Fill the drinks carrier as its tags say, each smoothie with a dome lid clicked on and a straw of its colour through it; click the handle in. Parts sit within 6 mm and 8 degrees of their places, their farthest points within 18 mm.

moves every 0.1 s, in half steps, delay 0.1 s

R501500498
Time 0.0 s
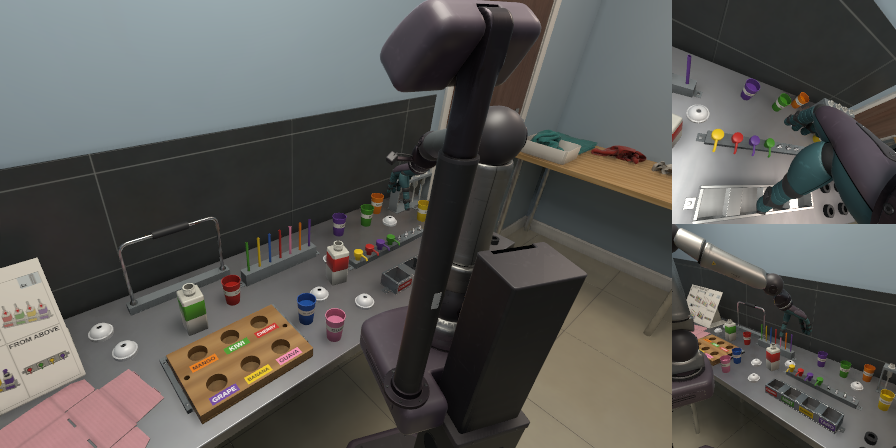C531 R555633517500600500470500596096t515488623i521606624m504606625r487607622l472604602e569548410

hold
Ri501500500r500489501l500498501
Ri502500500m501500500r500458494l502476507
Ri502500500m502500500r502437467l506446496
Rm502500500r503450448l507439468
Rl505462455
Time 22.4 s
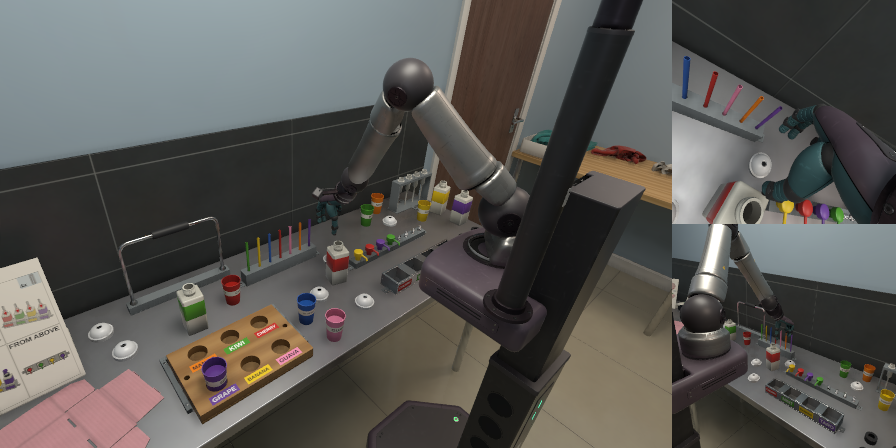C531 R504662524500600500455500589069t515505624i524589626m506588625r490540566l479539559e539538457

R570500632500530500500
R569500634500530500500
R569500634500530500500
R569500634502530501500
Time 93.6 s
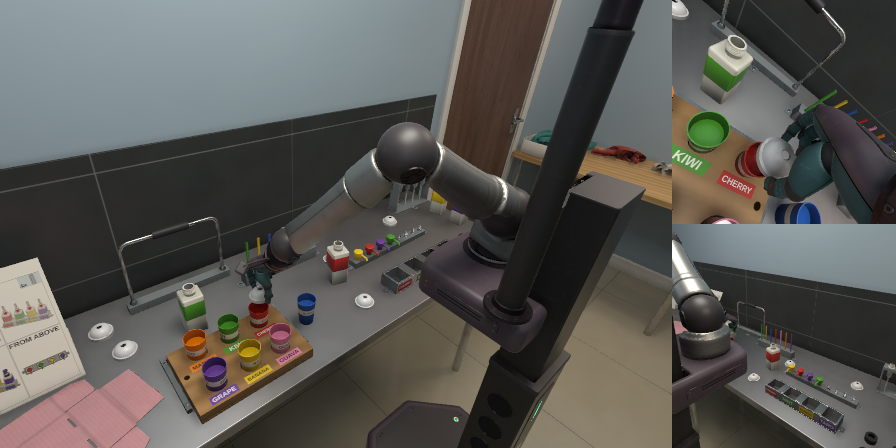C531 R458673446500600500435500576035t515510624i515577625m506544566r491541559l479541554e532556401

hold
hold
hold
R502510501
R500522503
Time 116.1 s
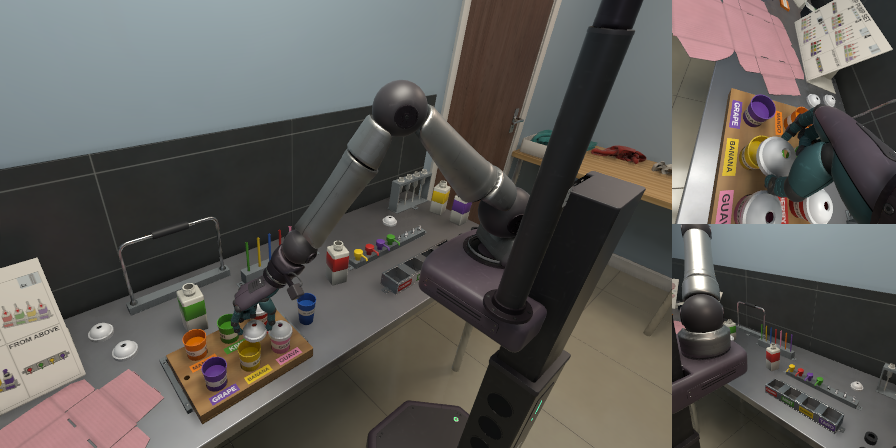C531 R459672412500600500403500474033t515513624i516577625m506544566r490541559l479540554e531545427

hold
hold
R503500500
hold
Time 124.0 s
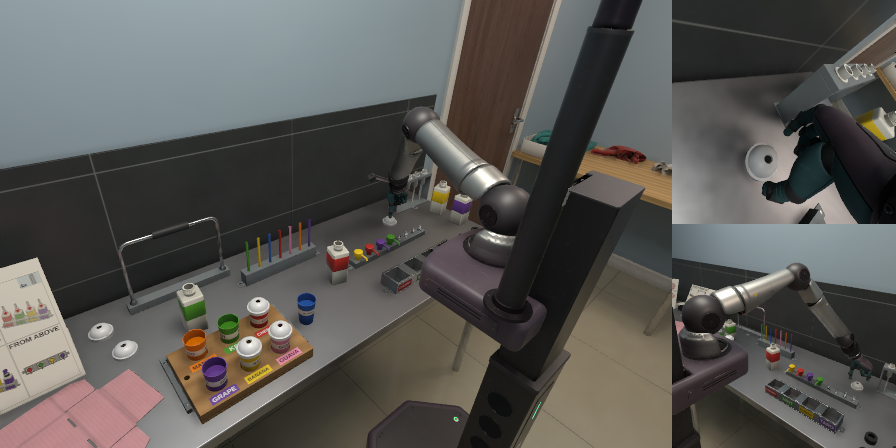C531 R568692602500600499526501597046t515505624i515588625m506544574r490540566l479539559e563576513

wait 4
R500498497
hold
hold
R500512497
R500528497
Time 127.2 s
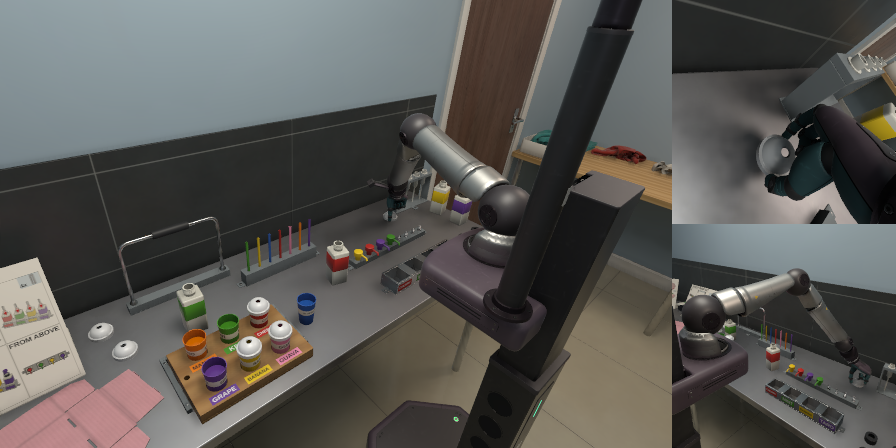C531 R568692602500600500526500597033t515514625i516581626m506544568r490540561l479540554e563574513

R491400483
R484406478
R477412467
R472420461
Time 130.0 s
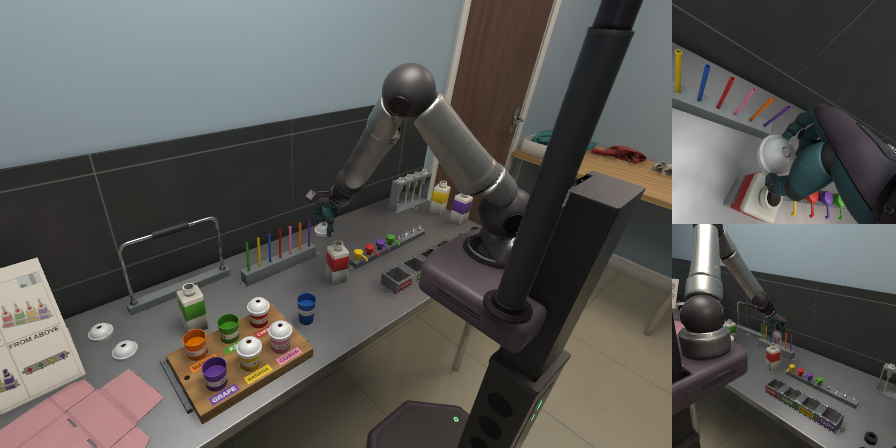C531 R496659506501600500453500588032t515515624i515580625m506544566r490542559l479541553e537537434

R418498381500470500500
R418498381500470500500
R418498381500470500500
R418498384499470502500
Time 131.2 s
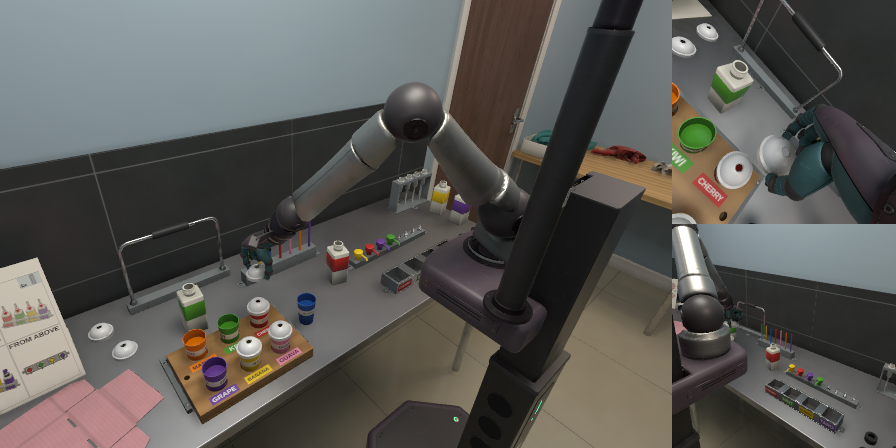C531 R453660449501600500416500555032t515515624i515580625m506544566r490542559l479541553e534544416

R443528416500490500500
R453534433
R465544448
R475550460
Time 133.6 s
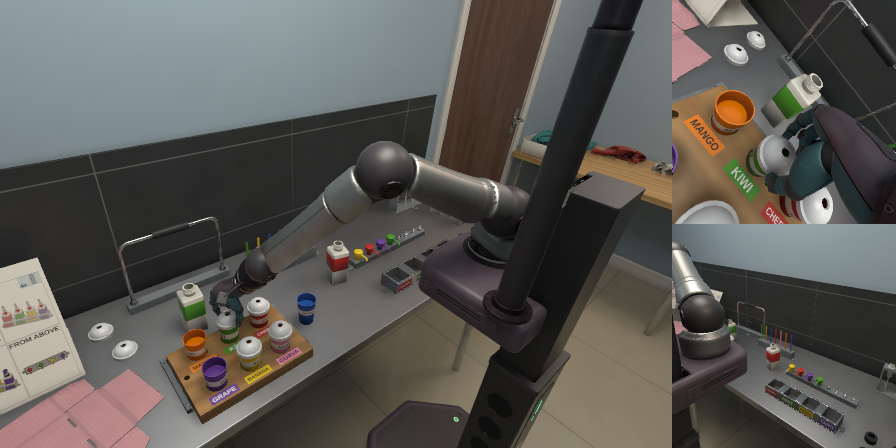C531 R441681431501600500414500550033t515514624i515580625m506544566r490542559l479541553e525565406

hold
hold
hold
hold
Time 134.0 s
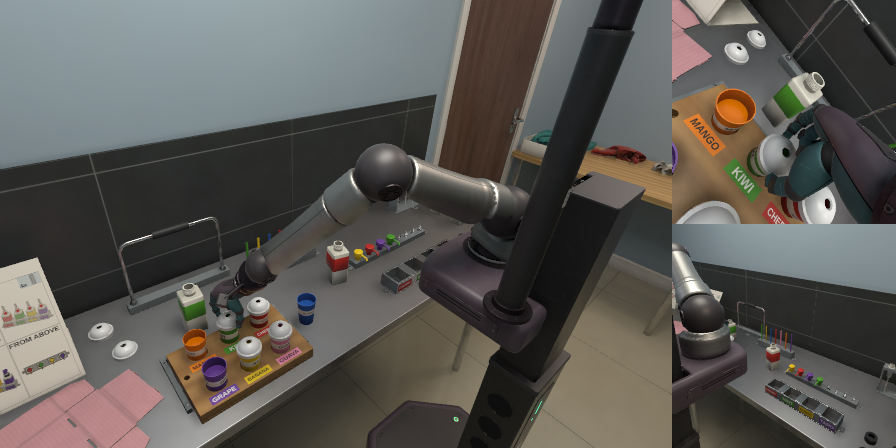C531 R441682431501600500414501550035t515513624i515581625m506544566r490542559l479541553e525565406

Rt499503500i500496500
R503496500t500501500i500499500
R503494500t500498500i500502500
R503490500t500496500i500504500
R503478500t500492500i500507500m500500502r500500502l500500502
R503460500m500500505l500500503
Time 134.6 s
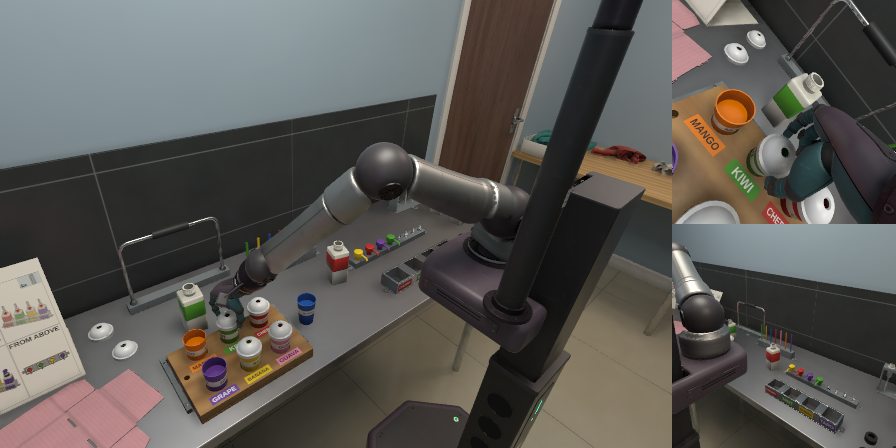C531 R441681431501600500414501550041t515508624i515586625m506544567r490542559l479541554e525564406

R503440500t500496500i500503500m500500506
R503428500m500500505r500500502
R503432500m500500503l500500502
R504446501r500500502e514462521
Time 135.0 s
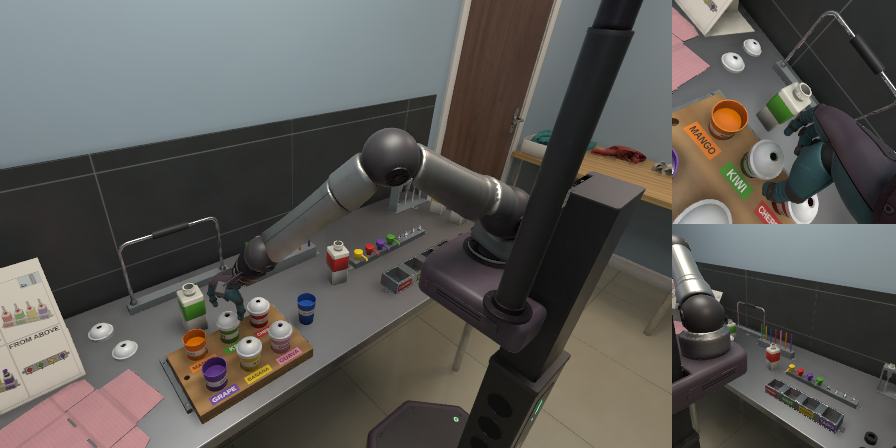C531 R441671431500600500414500550047t515504624i515589625m506544573r490542562l478541556e528557408

R504466501m500500501r500500502
Rl500499501
Rr500500502
Rr500499501
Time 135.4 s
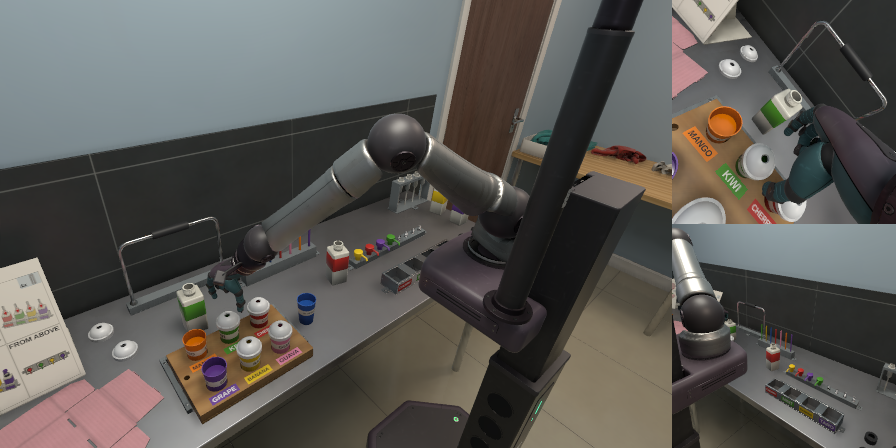C531 R441667431501600500414501550047t515504624i515589625m506544574r490542565l478540558e529553410

Rr500499501l501500501
Rl501500501
Rr500499501 B500502500
Rl500499501 B500508500
B500517500
B500527500
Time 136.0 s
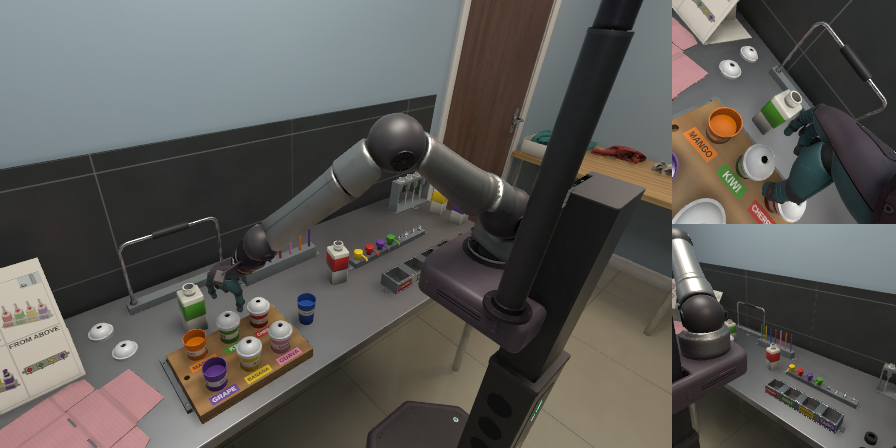C531 R440666430501600500414500550047t515504624i515589625m506544574r490540566l479539560e527553408

B500535500
B500543500
B499549500
B499554500
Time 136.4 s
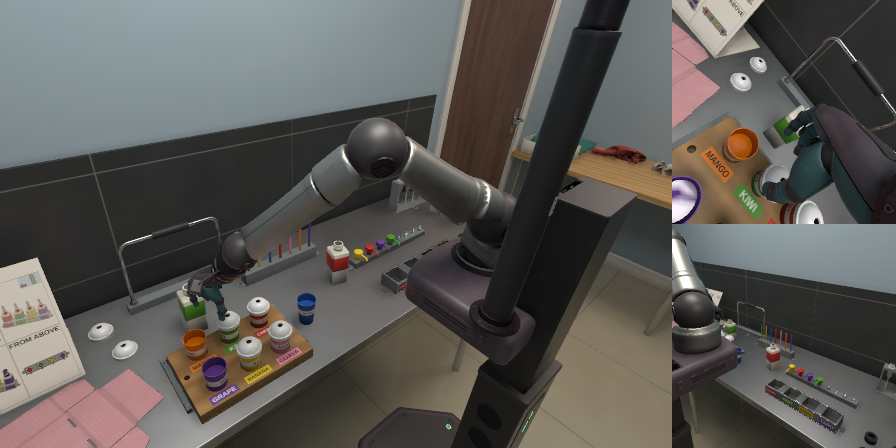C531 R428667420501600500414501550047t515504624i515589625m506544574r490540566l479539560e514554398

R503498500 B499558500
B500562501
B500564501
B500564500
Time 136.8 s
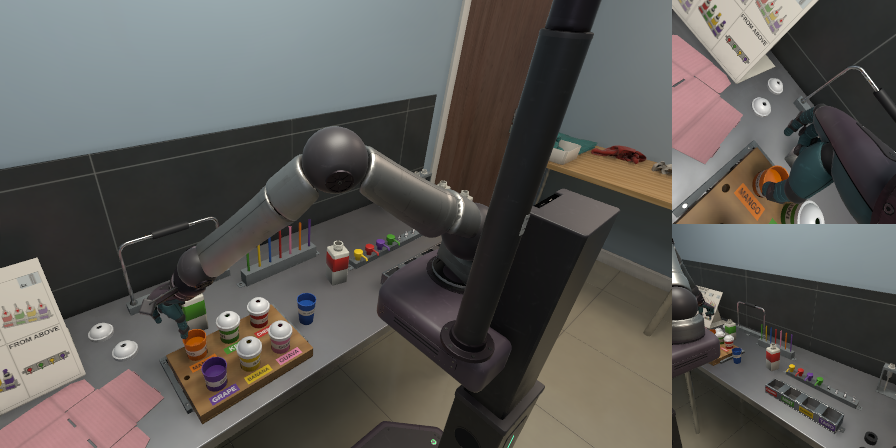C531 R409667404501600500413500550047t515504624i515589625m506544574r490540566l479539560e495554381

B500562500
B500560500
B500557500
B499552500
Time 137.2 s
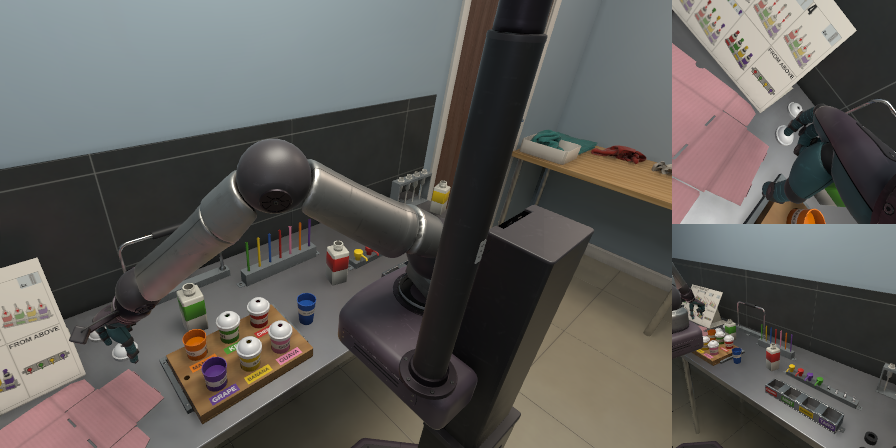C531 R390667388501600500413501550047t515504624i515589625m506544574r490540566l479539560e476553365

B499545500
B500538500
B500530500
B500522500
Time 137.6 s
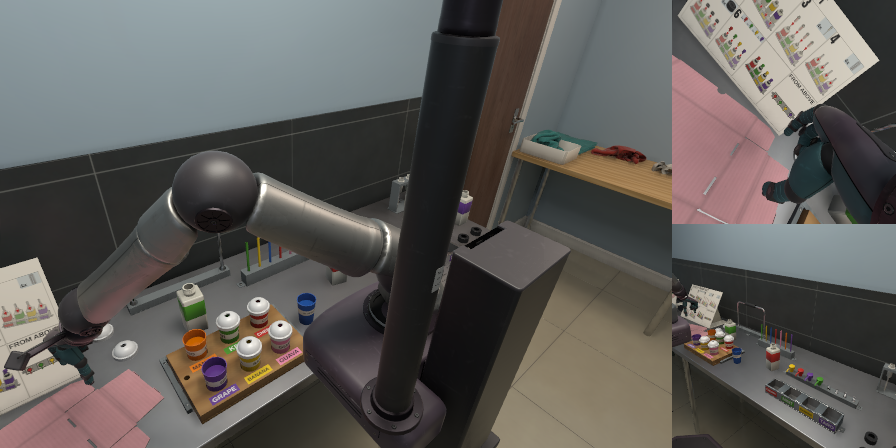C531 R376667376501600500413500550047t515504624i515589625m506544574r490540566l479539560e464553355

B500513500
hold
hold
hold
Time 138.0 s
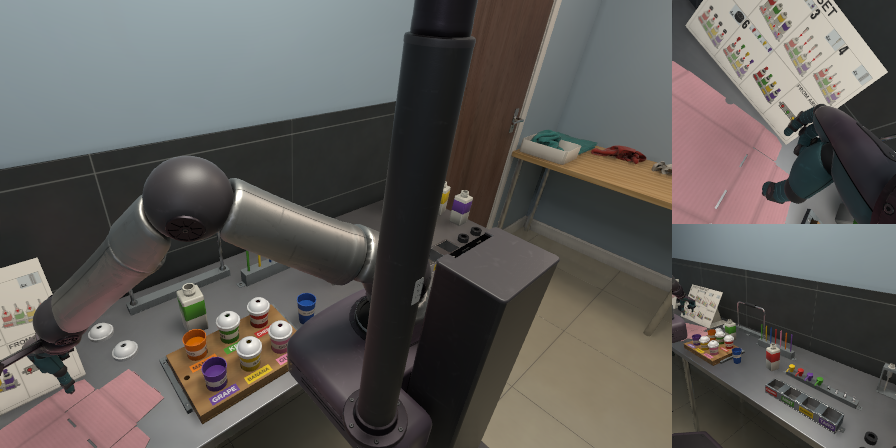C531 R373667373501600500413501550047t515504624i515589625m506544574r490540566l479539560e461553353

hold
hold
hold
hold
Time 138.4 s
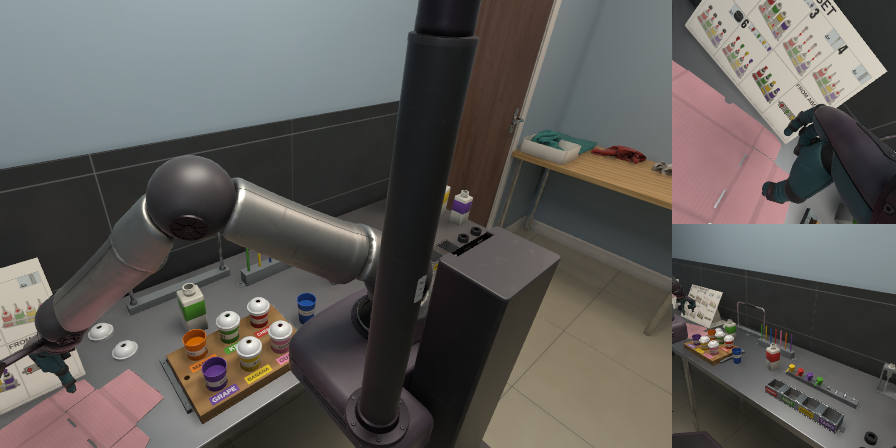C531 R373667374501600500413501550047t515504624i515589625m506544574r490540566l479539560e461553353

hold
R504504521
R504514544
R505526579
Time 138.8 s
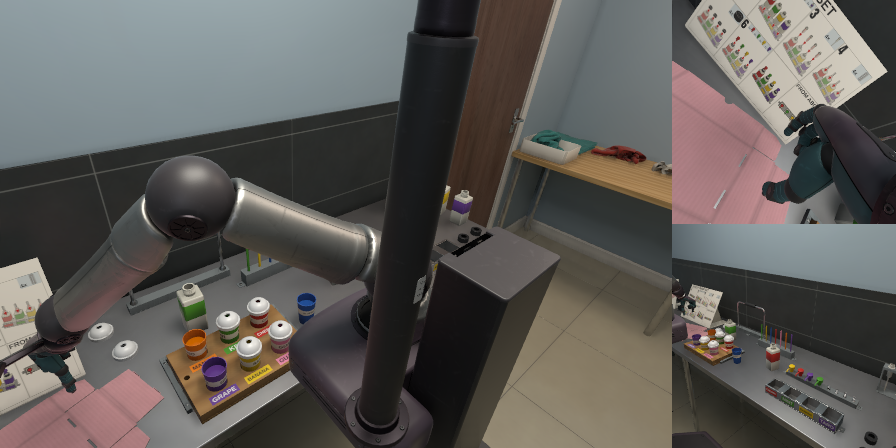C531 R373668376501600500413500550047t515504624i515589625m506544574r490540566l479539560e461554354

R501536604
R496542620
R488544624
R479544623
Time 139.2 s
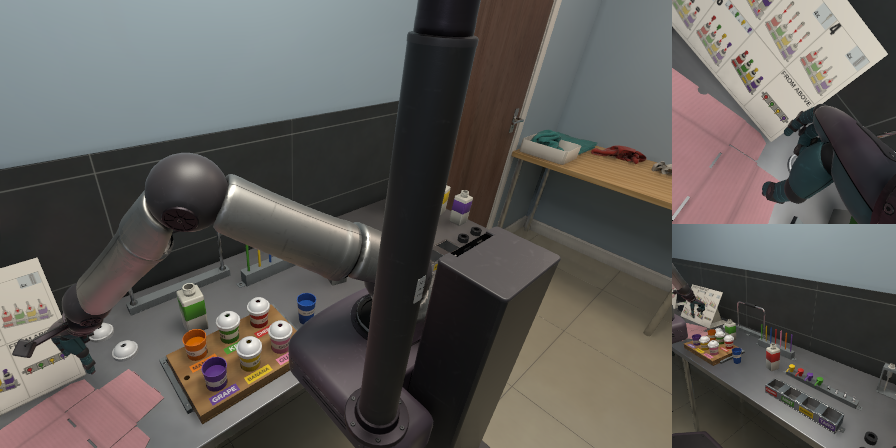C531 R372674394501600500413501550047t515504624i515589625m506544574r490540566l479539560e455558365

R473544620
R464544619
R457546618
R448544614
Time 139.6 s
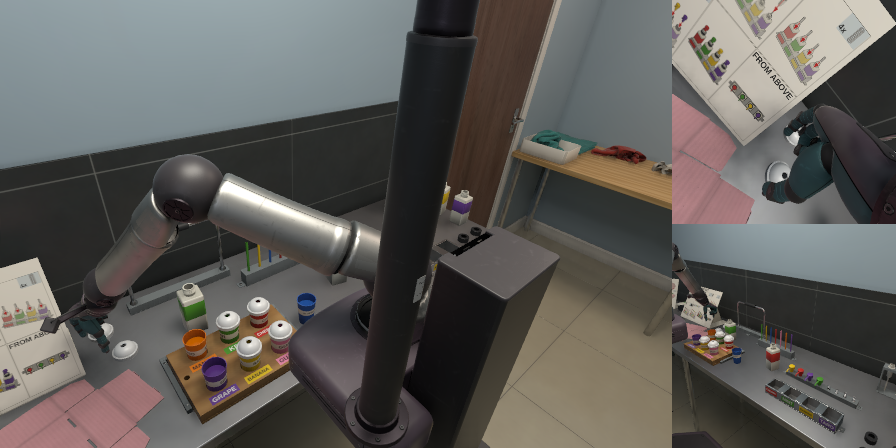C531 R366682413501600500413501550047t515504624i515589625m506544574r490540566l479539560e450566383

R441544609500500503500
R437540598
R440536588
R449528569
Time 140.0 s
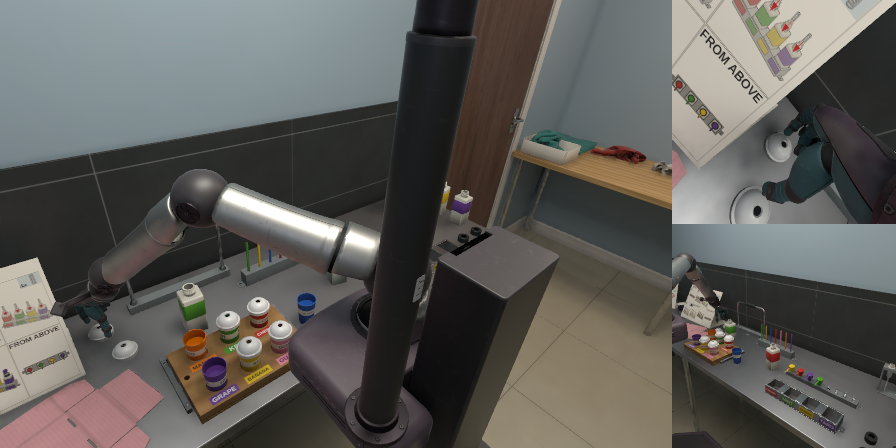C531 R356689430501600500413500550047t515504624i515589625m506544574r490540566l479539560e448581400

R464520550
R480510530
hold
hold
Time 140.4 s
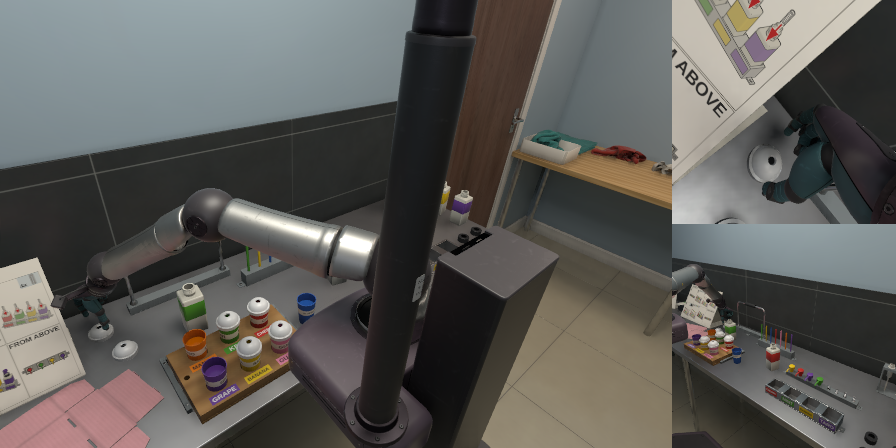C531 R351692437500600500413500550047t515504624i515589625m506544574r490540566l479539560e448591406

hold
hold
R506514499
R508528499
R508544499
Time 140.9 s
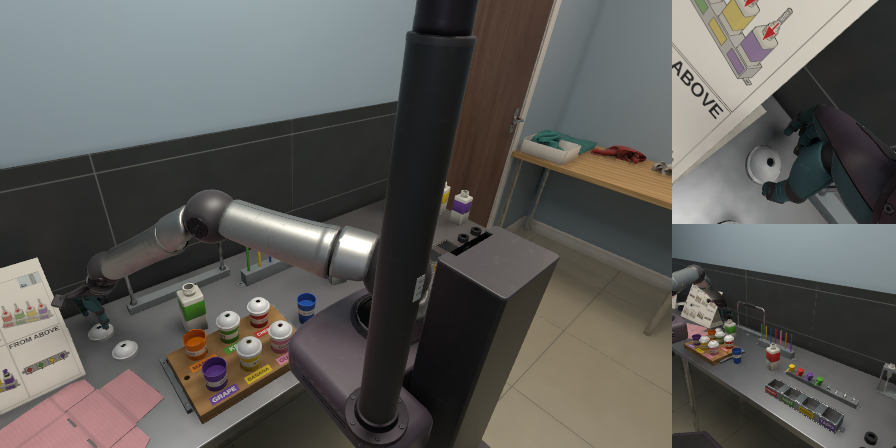C531 R351693437500600500413500550047t515504624i515589625m506544574r490540566l479539560e448593406

R507546500
R506542499
R504532501
R503520500
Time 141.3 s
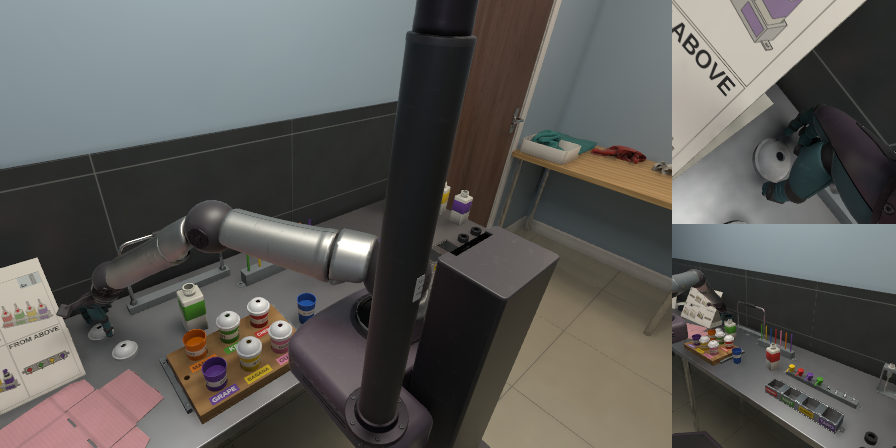C531 R352701437500600500413500550047t515504624i515589625m506544574r490540566l479539560e448599406

hold
hold
hold
Rt500505500i500494500
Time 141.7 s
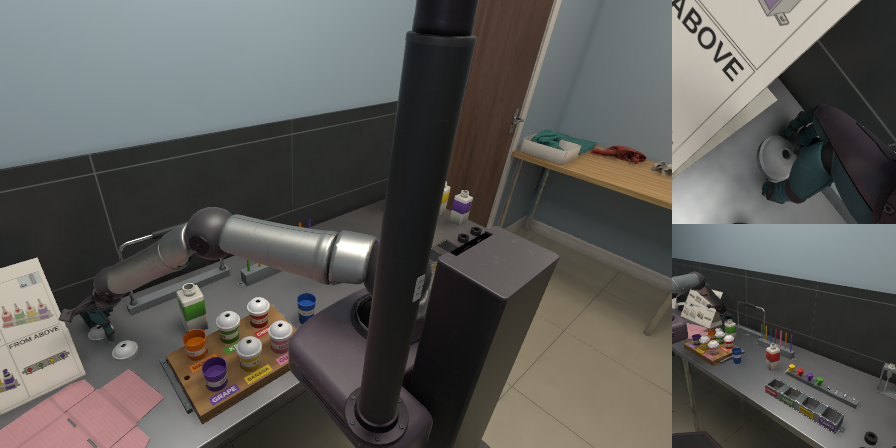C531 R352703437500600500413500550047t515504624i515589625m506544574r490540566l479539560e448600406

hold
Rt500505500i500494500
Rt500505500i500494500
Ri500495500
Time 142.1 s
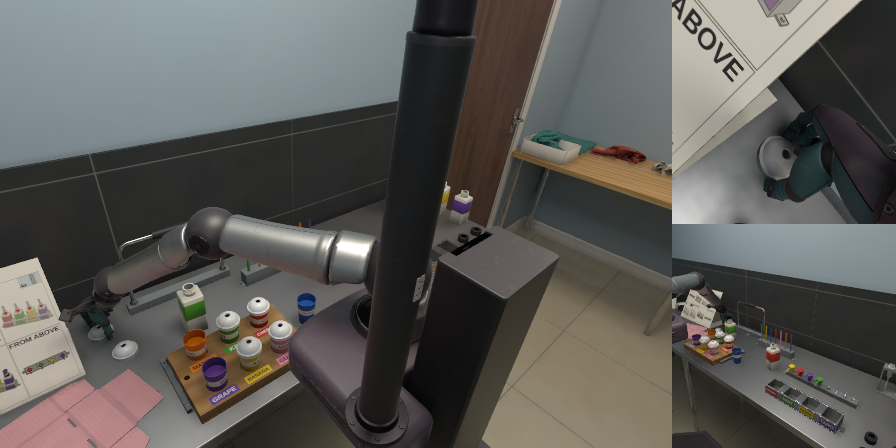C531 R352702437500600500413500550038t515510624i515583625m506544574r490540566l479539560e448600406

Rt500504500i500495500
Rt500501500i500497500
Rt501505500i501494500m500500498r500500498l500501498
R506496499m500500497r500500497l501500497
R506484499t500506500i501494500m500500497l501500497
R507472498t500506500i501494500m500500497r500500497l501500497
R519456495m500500497r500500497
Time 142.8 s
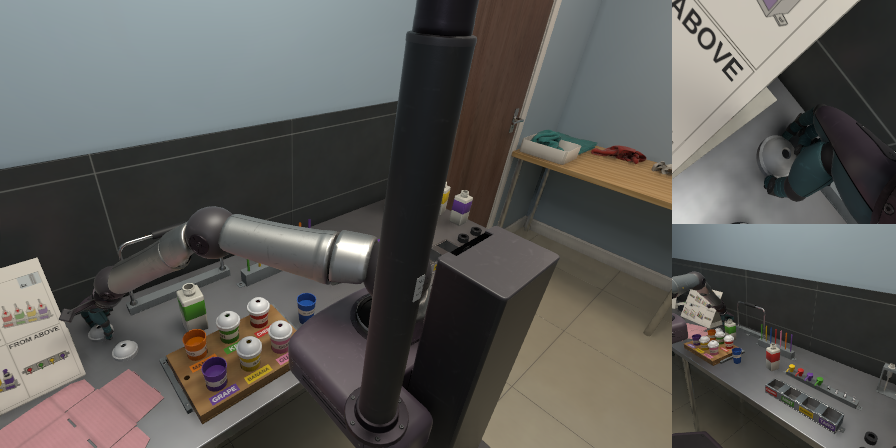C531 R352702437500600500413500550035t515512624i515580625m506544571r490540563l479539557e448598406

R536446490500498500500m500500497l500501498
R563440483500494500500
R588438477500490500500i500494499m500500498r499501499l500501499
R609438473498486499500
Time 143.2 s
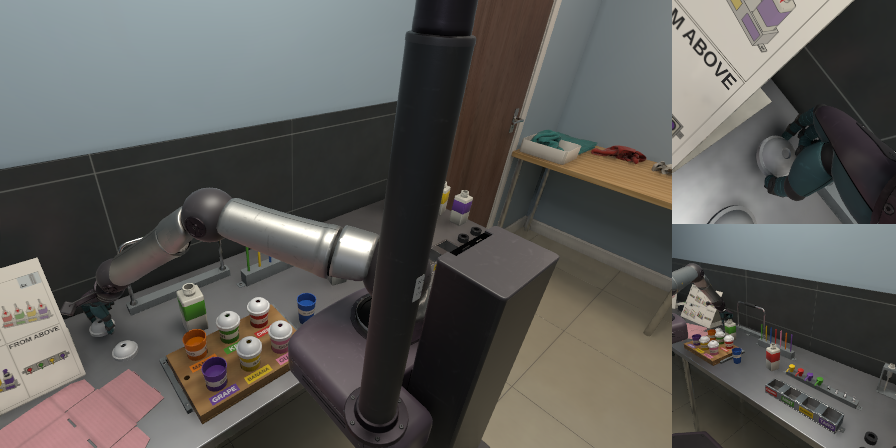C531 R358694435500600501412499548034t515512625i516579626m506544568r491540560l479540555e449581403

R622440470498482499500t501507499r500501499
R627444466498478499500
R631448464500478500500
R631450464500478500500
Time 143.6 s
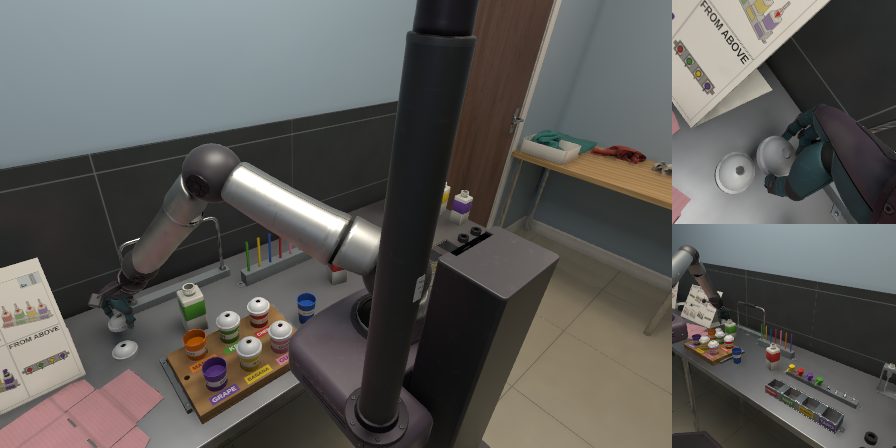C531 R377684430500600500408499540033t516513624i515579625m506544567r490541560l479541554e455561401

R632450463500478500500e553408487
R632452466500478497500e556414493
R632454466500478497500e556420493
R628460465498478499500e555430494
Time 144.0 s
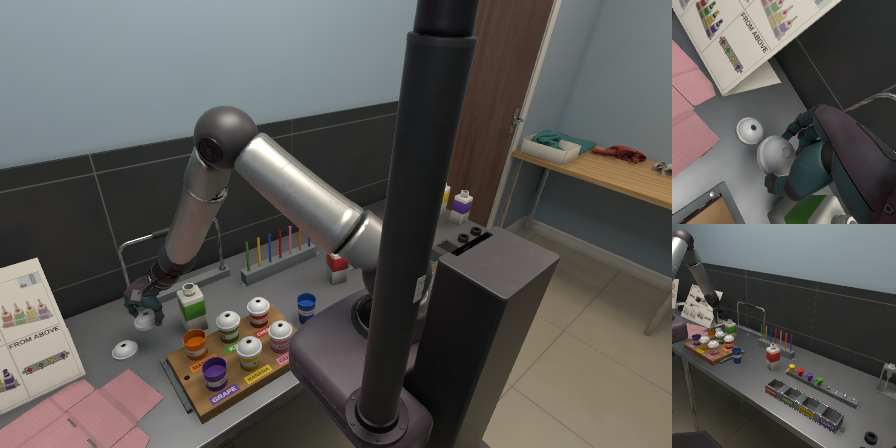C531 R397676424499600501404499528032t516514624i515579625m506544567r490541559l479541554e464546398

R624468467498480499500t499505500i500494500r499501499l500500499e548442494
R609482470498486499500e536458490
R592494475e521474489
R565508482
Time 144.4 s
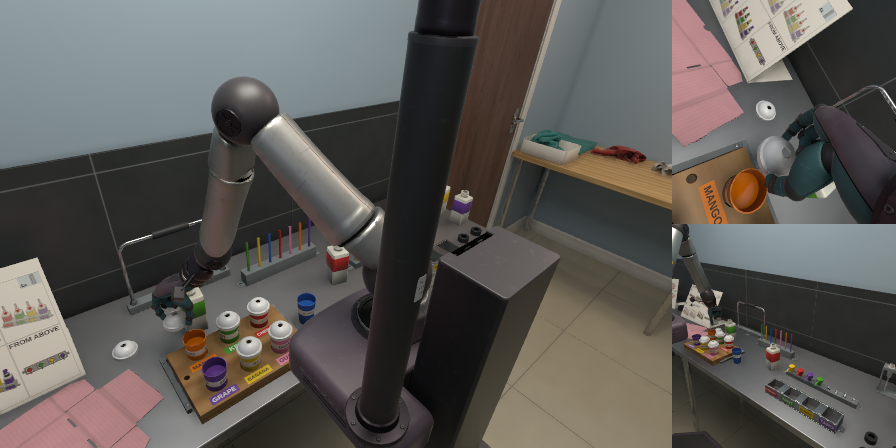C531 R417671419500600500402500518033t515513624i515578625m506544567r490542559l478541553e470538396

R541516489
R521516496
R511510499
hold
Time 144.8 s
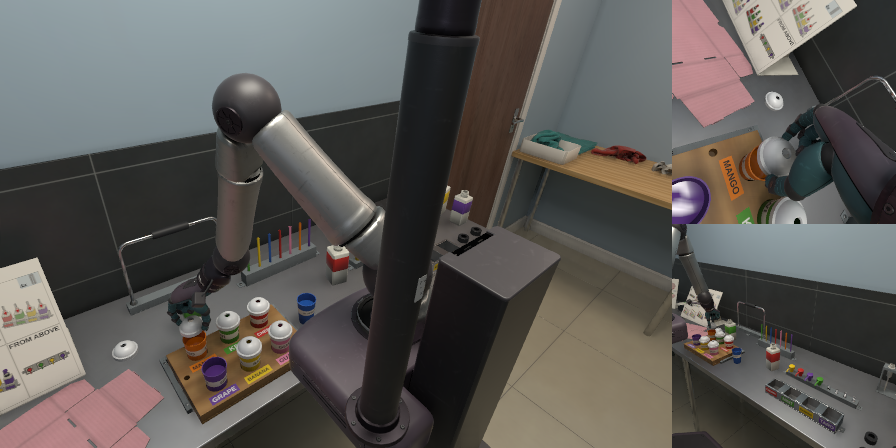C531 R423674417500600500402500518033t515513624i515578625m506544567r490542559l478541553e469539395

hold
hold
R501510498
R501520498
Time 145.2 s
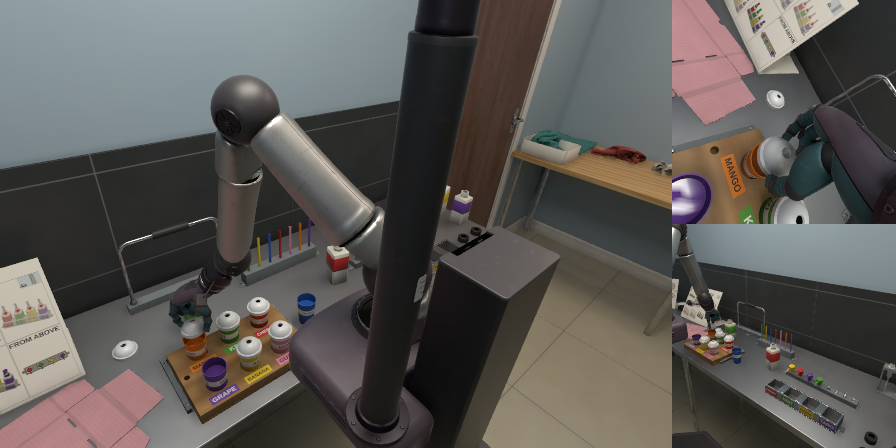C531 R423674417500600500402500518033t515513624i515578625m506544567r490542559l478541553e469539395

R501530498
R503534500
R503532500
R503526500t502506499
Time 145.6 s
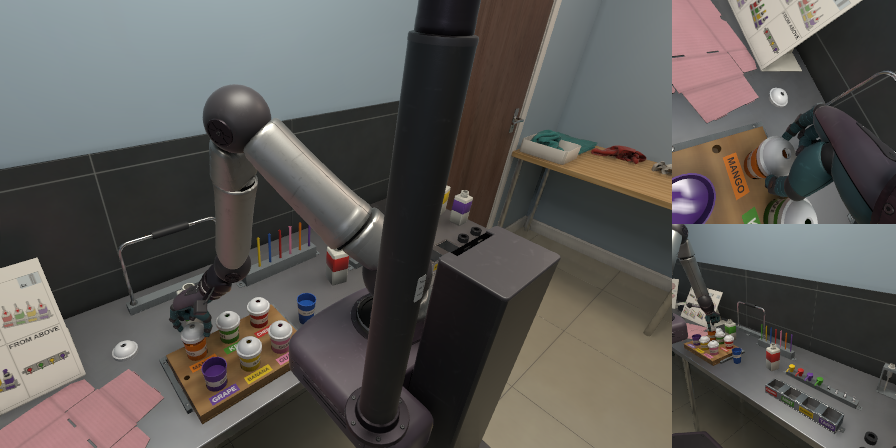C531 R423679417500600500402500518034t514512624i515579626m506544567r490542559l478541553e465543395

R503516500
hold
hold
Rt499507500
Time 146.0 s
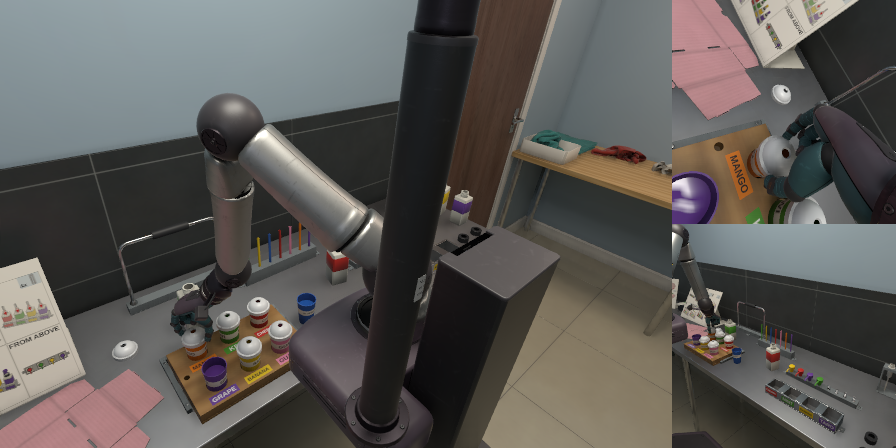C531 R423682417500600500402500518035t516512624i515580626m506544567r490542559l478541553e463545395

hold
hold
R503498500t500503500i500497500
R503496500t501500500i500499500
Rt501498500i500502500
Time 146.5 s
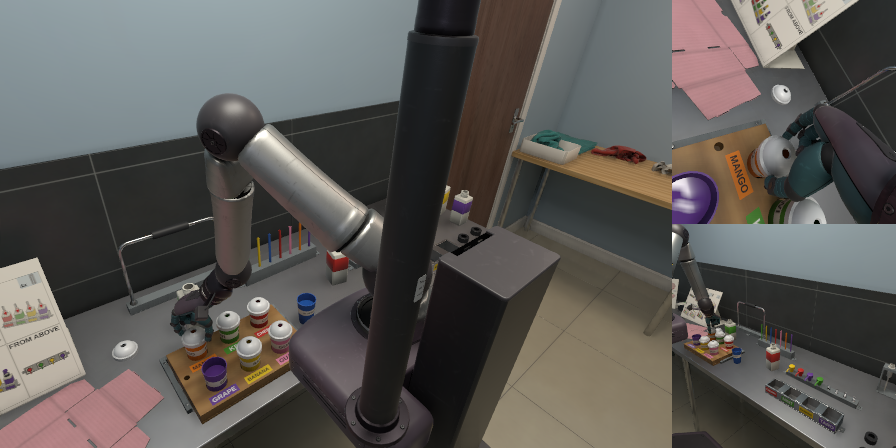C531 R423681417500600500402500518036t515511624i514581626m506544567r490542559l478541553e463545395

R503492500t500496500i500504500
R500478500t500493500i500509500m500500502r500500502l500500501
R497462500t500495500m500500505l500500503
R489450501i501504500m500500506
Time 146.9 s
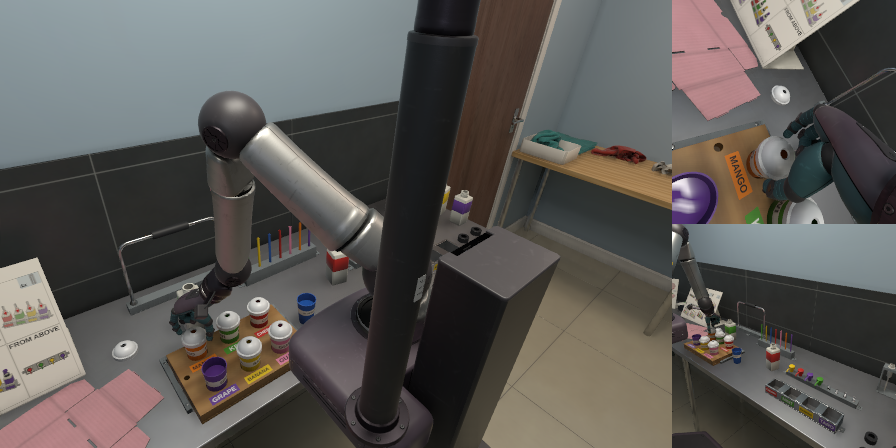C531 R423679417500600500402500518046t515505624i514589626m506543569r490542560l478541554e465543395

R476448502500498500500i501500500r500500502l500500503
R454456505500494500500t499500500m500500503r500500502
R430468506500486500500r500500502
R405484508500478500500r500500502l501500501
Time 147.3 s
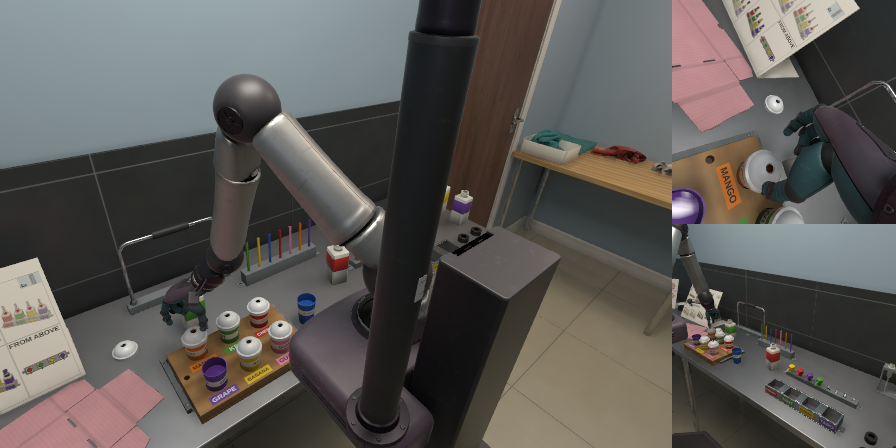C531 R417672417500600500401500515047t515504624i515589626m506543574r490542562l478540557e471538398

R393498511500470500500r500500502e507536602
R403504511500472500500
R426508511499476502500l500499501
R445510506499482502500r500499501
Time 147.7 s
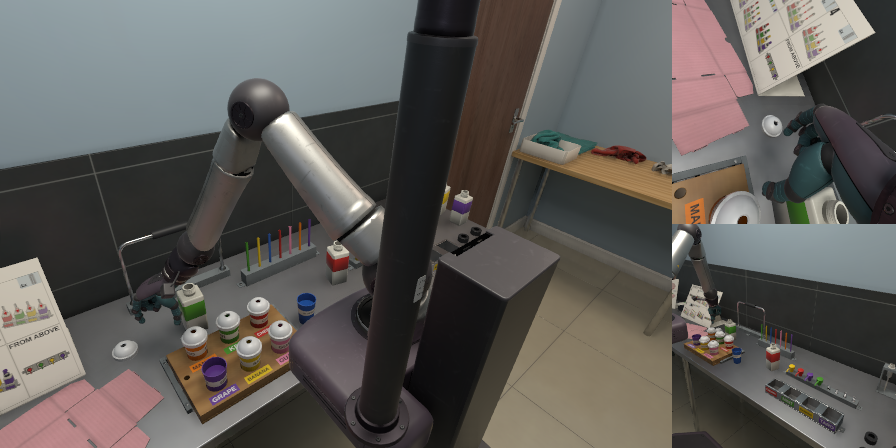C531 R401672419501600500400501499046t515505624i515589626m506543574r490542564l478540558e472544415

R455510503500484503500
R454508505500486503500r500499501l501499501
R445508508500484503500r500499501
R429518511500478503500
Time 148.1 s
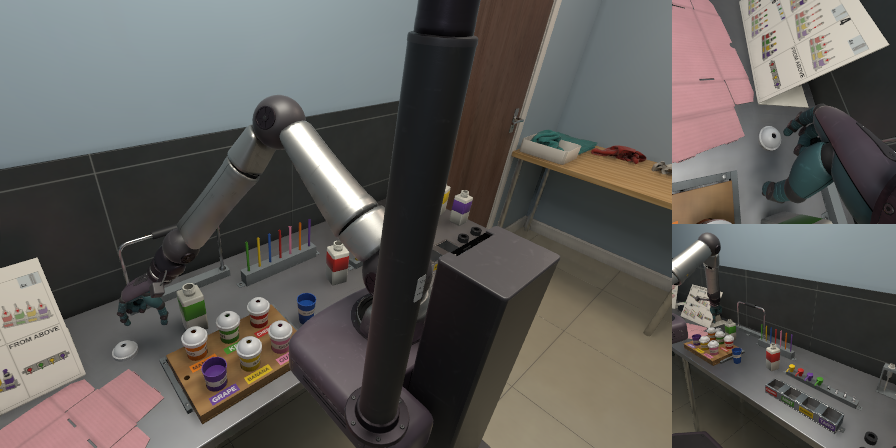C531 R392675420501600500400501491046t515505624i515589626m506543574r490540566l479539560e479559437

R421528510499474502500
R421542507499474502500
R434552507499478502500
R449562504
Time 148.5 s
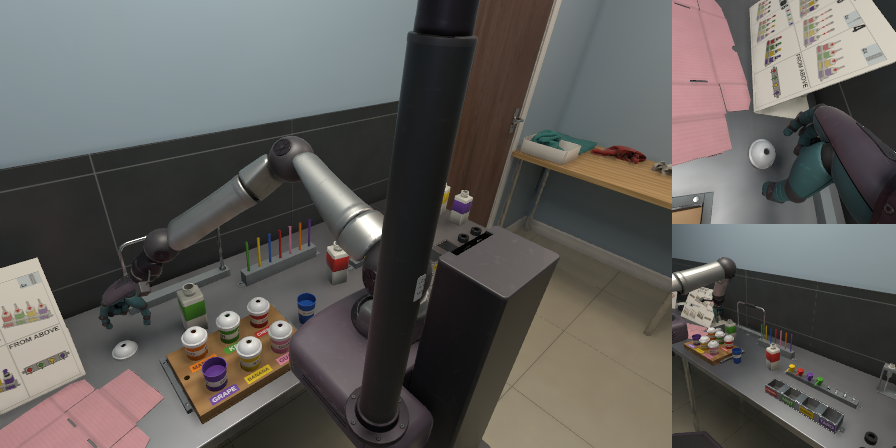C531 R380681422501600500403501477046t515505624i515589626m506543574r490540566l479539560e480584449

R466564502499492502500
R480558500
R492542501
R497524500
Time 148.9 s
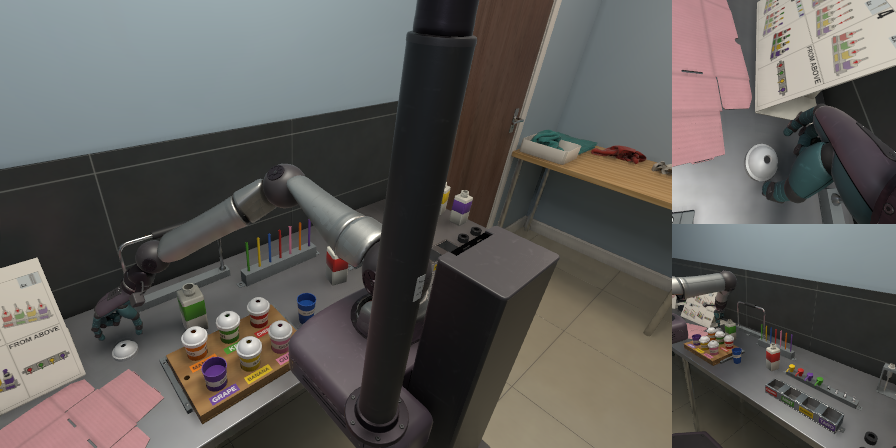C531 R375691422500600499403500474046t515505624i515589626m506543574r490540566l479539560e477596448

hold
hold
hold
hold
R503514500
